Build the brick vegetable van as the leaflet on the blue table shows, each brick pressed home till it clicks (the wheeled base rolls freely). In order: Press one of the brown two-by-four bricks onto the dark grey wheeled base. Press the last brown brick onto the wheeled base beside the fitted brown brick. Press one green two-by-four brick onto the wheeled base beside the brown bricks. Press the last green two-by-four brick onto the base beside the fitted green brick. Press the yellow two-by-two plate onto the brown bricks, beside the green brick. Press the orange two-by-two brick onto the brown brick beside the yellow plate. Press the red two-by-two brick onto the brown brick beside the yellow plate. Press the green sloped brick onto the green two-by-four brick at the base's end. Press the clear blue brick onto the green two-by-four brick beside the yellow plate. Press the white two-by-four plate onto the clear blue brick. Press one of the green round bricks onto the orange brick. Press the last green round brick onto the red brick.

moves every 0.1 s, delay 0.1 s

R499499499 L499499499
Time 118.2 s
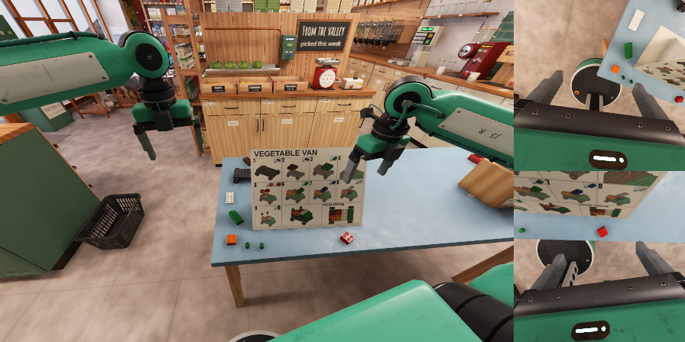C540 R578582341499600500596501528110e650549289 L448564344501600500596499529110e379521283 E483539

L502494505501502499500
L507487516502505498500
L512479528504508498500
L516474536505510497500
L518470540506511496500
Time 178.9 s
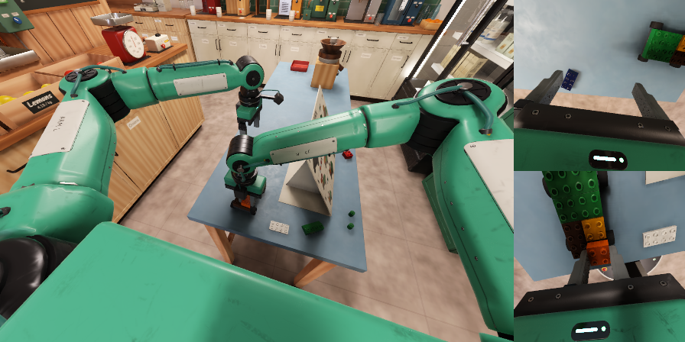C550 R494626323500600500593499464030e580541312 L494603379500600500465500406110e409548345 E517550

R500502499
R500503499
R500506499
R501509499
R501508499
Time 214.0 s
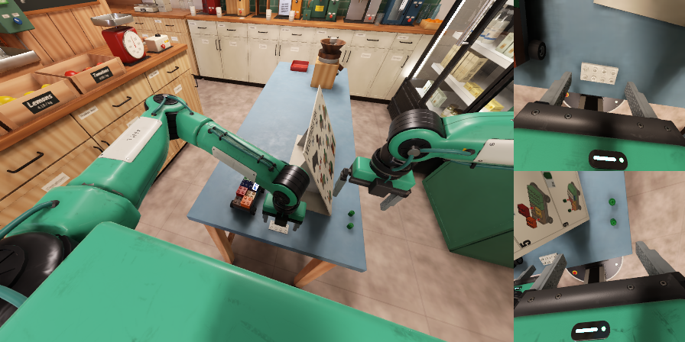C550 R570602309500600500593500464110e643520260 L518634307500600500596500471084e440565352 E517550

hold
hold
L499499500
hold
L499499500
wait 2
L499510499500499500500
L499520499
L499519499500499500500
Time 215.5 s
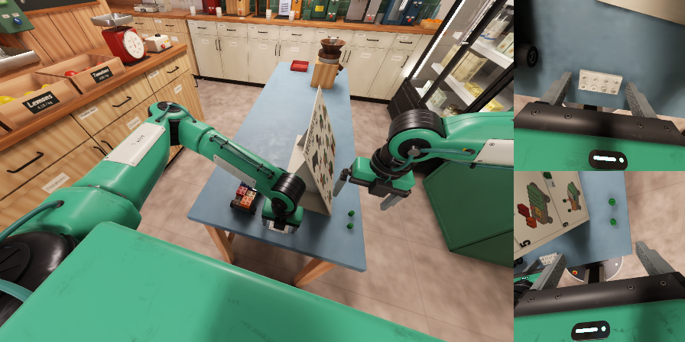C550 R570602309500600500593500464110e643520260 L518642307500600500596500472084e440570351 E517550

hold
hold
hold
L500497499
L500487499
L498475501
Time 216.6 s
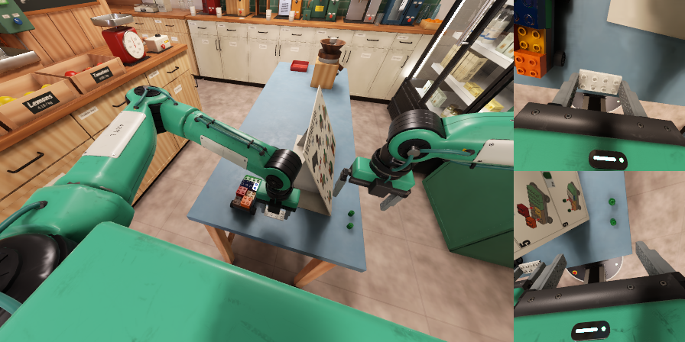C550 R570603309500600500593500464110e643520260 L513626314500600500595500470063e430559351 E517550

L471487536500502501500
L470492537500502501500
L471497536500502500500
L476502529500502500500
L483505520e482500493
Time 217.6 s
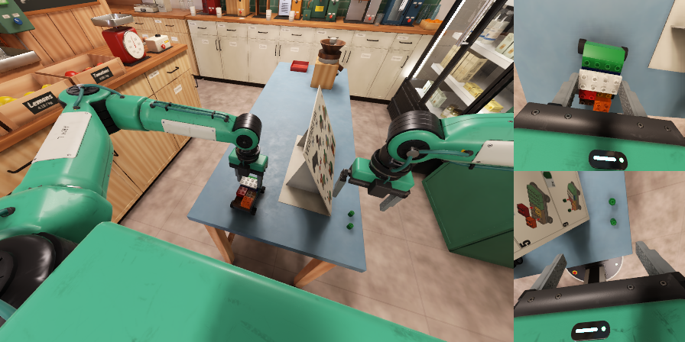C550 R570603309500600500593500464110e643520260 L493622339500600500594500465063e402556344 E517550

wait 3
L500500498
hold
L500499499
hold
L500500500
L500502500
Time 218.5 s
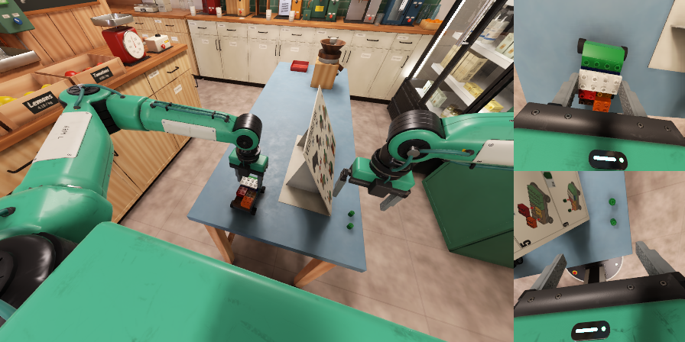C550 R570603309500600500593500464110e643520260 L493622338500600500594500465063e403556344 E517550

L499504500
L499504499
L500507499
L500512499500499500500
L500514498
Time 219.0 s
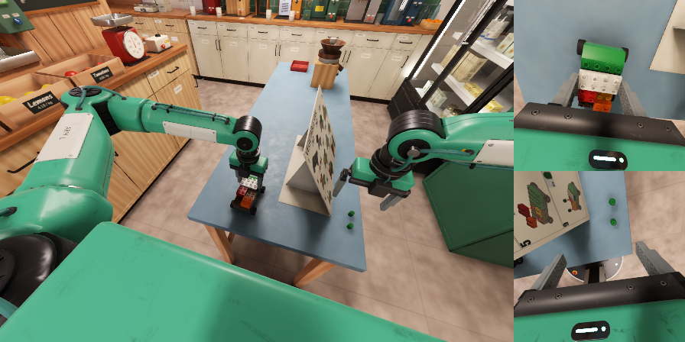C550 R570603310500600500593500464110e643520260 L494624339500600500594500465063e403557344 E517550

L500514498
L500509499
L500503499
L499500498
hold
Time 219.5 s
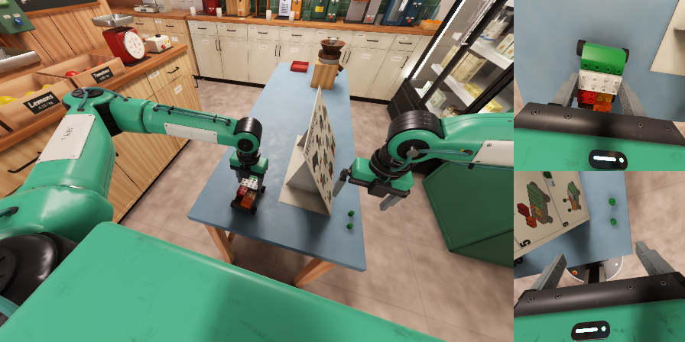C550 R570603310500600500593500464110e643520261 L494625339500600501594501465063e403558344 E517550

hold
hold
L500500499
hold
hold
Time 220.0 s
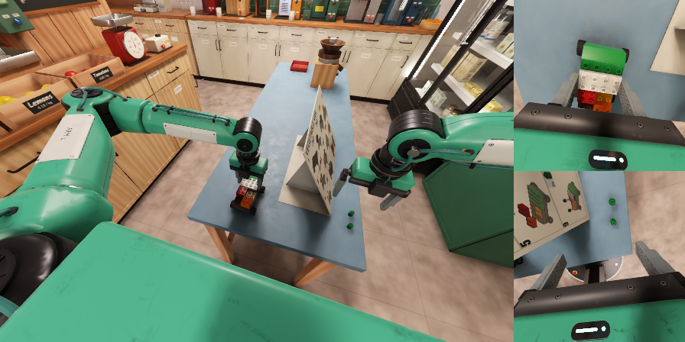C550 R570603310500600500593500464110e643520260 L493625339500600500594501466063e403558344 E517550

hold
R509507497500494500460 L500500499499500500513
R517516494500488500460 L500498499
R519530494500484500460 L500490499e500492500
R516541495500483500460 L499479501500500500534
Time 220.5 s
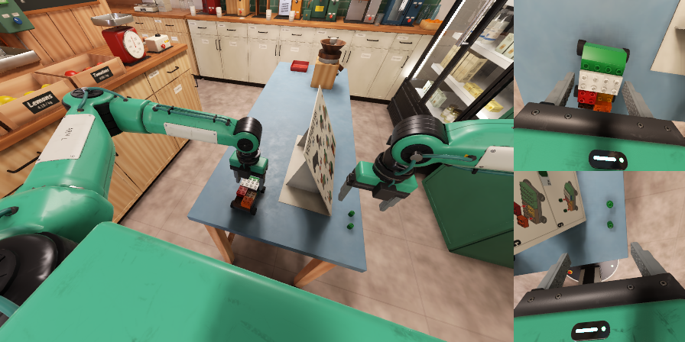C550 R574606309500600500596500472084e646523258 L494625339500600500594500466076e403558344 E517550

R512547496500482500470e505524505 L491467509
R508547497500482500500 L481460519
R504539498501483500500 L472462529
R501528498501486500500 L467469534
R500514499500492500500 L464477537
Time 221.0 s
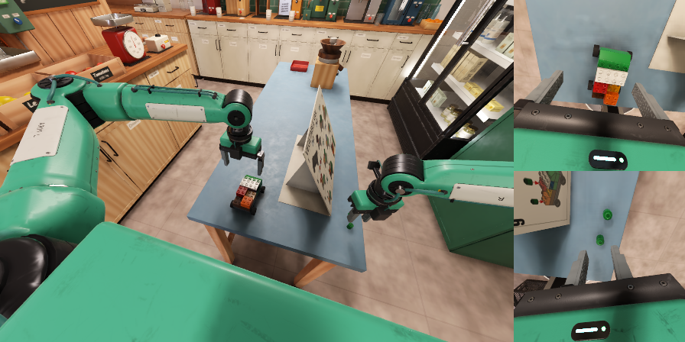C550 R580629307500600500600500505036e649535259 L487608346500600500594500465110e395549340 E517550

R500504499 L463482539e477496485
L462489541e479498486
L463495539e483500488
L470501532
L479505522
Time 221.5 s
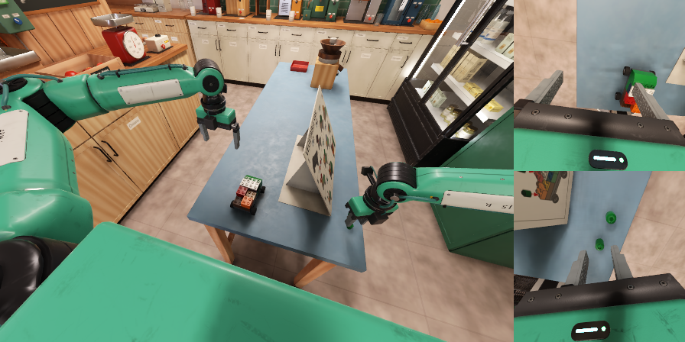C550 R580633307500600500599500512036e649538261 L467600368500600499594499465110e382548332 E517550

L490504511
L497501503
hold
hold
hold
hold
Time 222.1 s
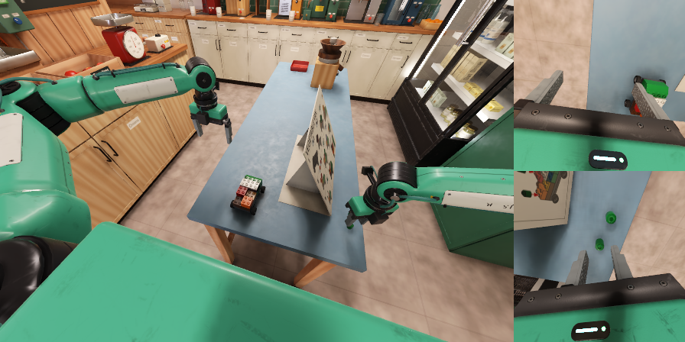C550 R580633307500600500599500512036e649537260 L461602374500600500594500465110e380549330 E517550

R499500500
L501498499
hold
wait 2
R501510499e501512502
R502520499e502523503
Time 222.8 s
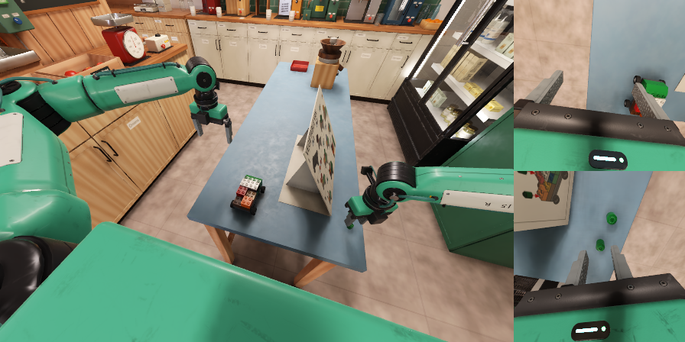C550 R580633307500600500599500512036e649538261 L462602374500600500594500465110e380549330 E517550

R501520499e502521503
R500512499501500500500e500512503
R500505499e500504502
hold
hold
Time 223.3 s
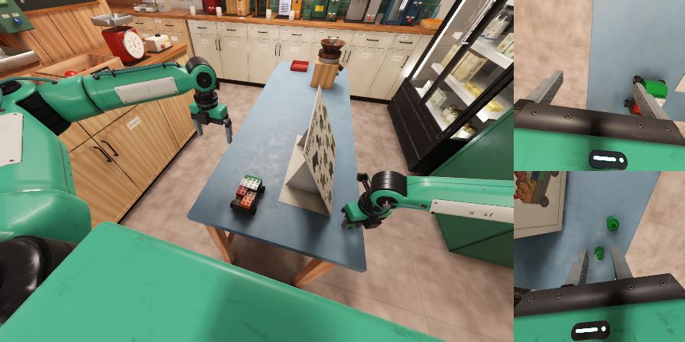C550 R580641307500600500599500512036e649545262 L462602374500600500594500465110e380549330 E517550

R500500499500500500464
hold
hold
hold
R500497499
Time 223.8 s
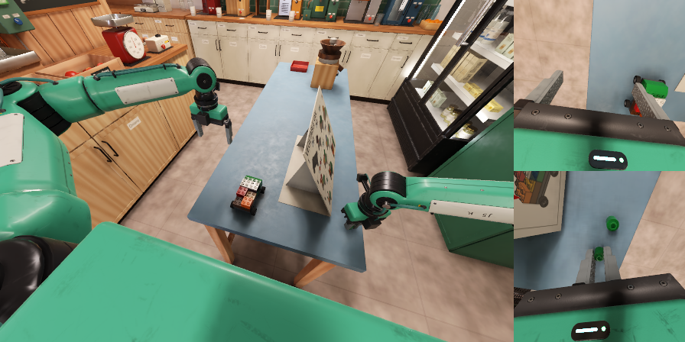C550 R581642307500600500599500512014e649546262 L462602374500600500594500465110e380549330 E517550

R500487499
R497476498
R483472495
R467474491
R456481491500499500500e479487531
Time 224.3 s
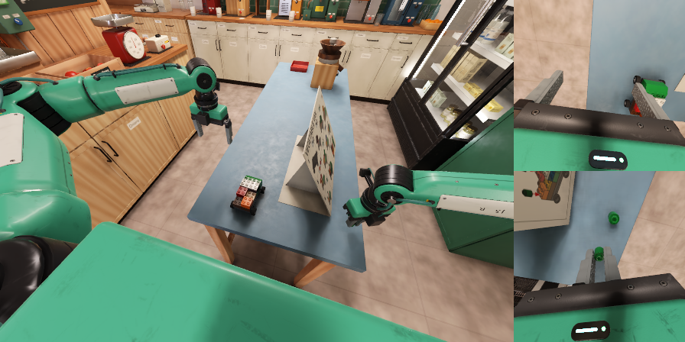C550 R578634306500600500599500512014e649542261 L461602374500600500594500465110e380549330 E517550

R452487492e472489538
R451490494e469492540
R451491495
R451492497500499500500
R451493500
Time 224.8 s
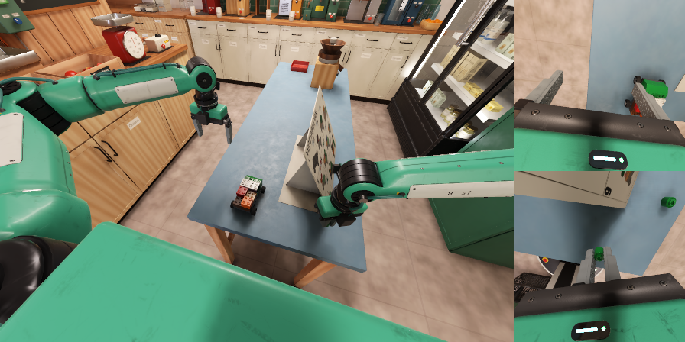C550 R553626303501600500599499512014e634536281 L462602374500600500594500465110e381549330 E517550

R450494503e459497535
R450494505500499501500e456498532
R451494509e455500529
R453494512e457502525
R454494515e458504522
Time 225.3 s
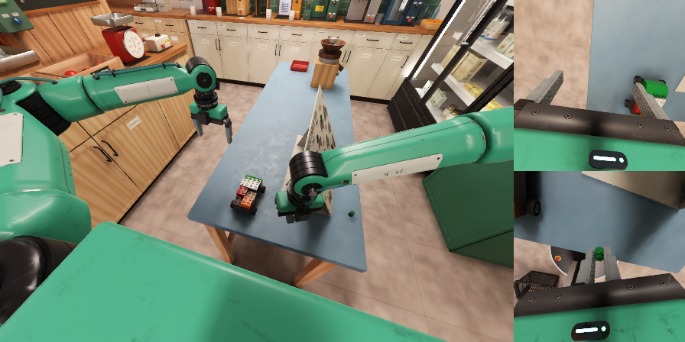C550 R526623306501600500599499514014e611535299 L462602374500600500594500465110e381549330 E517550

R455494518e458504519
R456494521e459503516
R458494522501499501500e462504513
R467496518e470504509
R477498512
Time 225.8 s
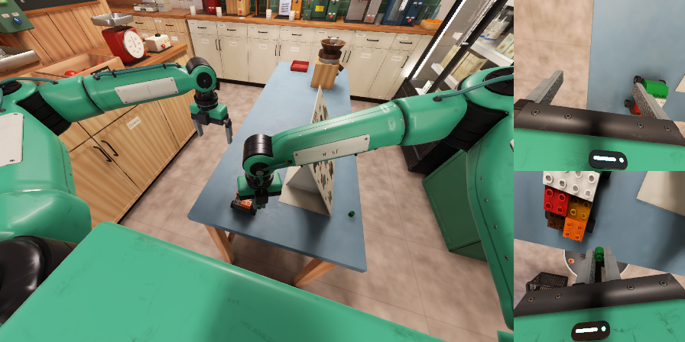C550 R502620317501600500599499514014e588536309 L462602374500600500594500465110e381549330 E517550

R488499506
R496499501500499500500
hold
hold
hold
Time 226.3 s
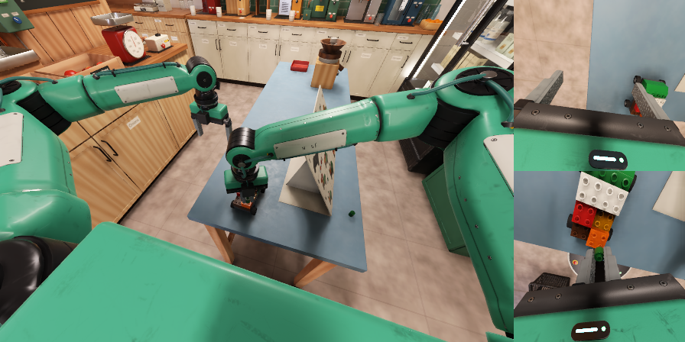C550 R495619320500600500599500516014e582536311 L462602374500600500594500465110e381549330 E517550

hold
R502499499
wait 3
R501504499
R501509499
R501508499500496500500
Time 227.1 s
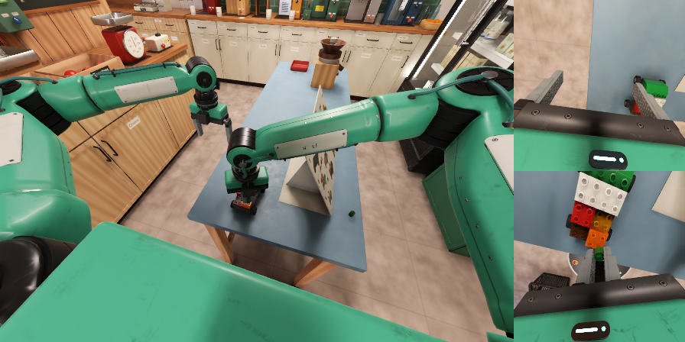C550 R495620321500600500599500516014e582537311 L462602374500600500594500465110e381549330 E517550

R501503500500492500500
R500500500500491500500
R500500500500492501500
R500501499500498501500
R501500499501506500500
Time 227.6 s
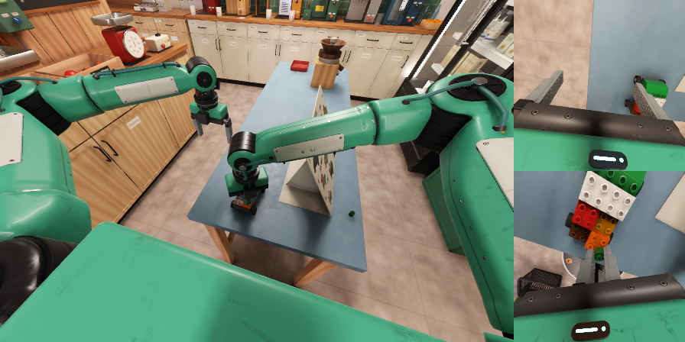C550 R495622321500600500596500527014e582539311 L462602374500600500594500465110e381549330 E517550

R500500499501509500500
R500500499500508500500
R501500499500502500500
R501500499500495500500
R501500498500491500500
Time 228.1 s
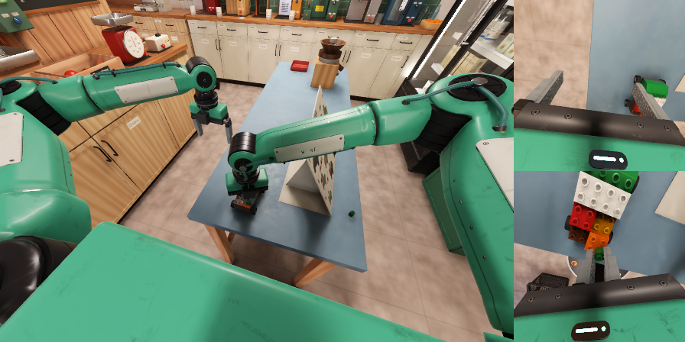C550 R495623321500600500598500518014e582539311 L462602374500600500594500465110e381549330 E517550

R502500498500491500500
R502500499500498500500
R501500499500506500500
R501500499500509500500
R501500499500509500500
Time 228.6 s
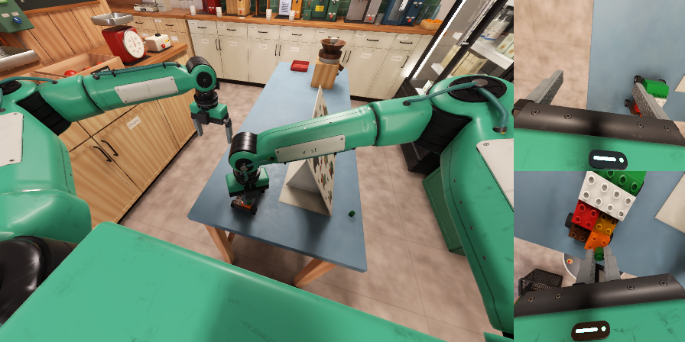C550 R495623321500600500597500524014e583539311 L462602374500600500594500465110e381549330 E517550

hold
R501500499500502499500
hold
hold
R501501498
